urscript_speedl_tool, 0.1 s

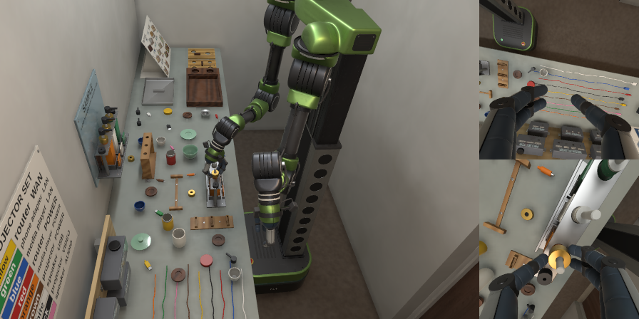R -34 1124 1079, 3 100 3, 77 -5 64, 30, tips 0 -25 145, 12 22 146, -12 22 146. L 131 873 589, 0 100 0, 20 0 -98, 36, tips 0 27 145, 12 -26 147, -12 -26 147. Base. Camera 1288, 5 69 72, 100 -7 0

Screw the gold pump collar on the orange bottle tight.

speedl(in_tool([0.000, 0.004, 0.008, 0.06, -0.11, 1.91]), a=5) # right
rq_move(200) # right
set_thumb([0.000, -0.032, 0.001]) # right
set_index([0.000, 0.030, 0.010]) # right
set_middle([0.000, 0.044, 0.000]) # right
speedl(in_tool([0.000, 0.000, 0.000, 0.00, 0.00, 0.00]), a=5) # left
rq_move(183) # left
set_thumb([0.000, 0.000, 0.000]) # left
set_index([0.000, 0.000, 0.000]) # left
set_middle([0.000, 0.000, 0.000]) # left
set_base([0.000, 0.000, 0.00])
